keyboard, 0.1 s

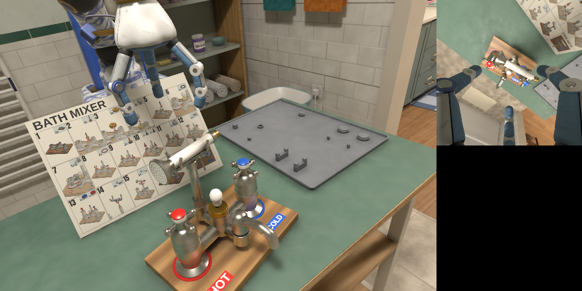R -114 166 428, 1 100 -2, 66 0 75, 105, tips 0 -61 146, 53 30 147, -53 30 147. Base. Camera 498, -7 52 85, 99 13 0

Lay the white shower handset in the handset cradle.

esc
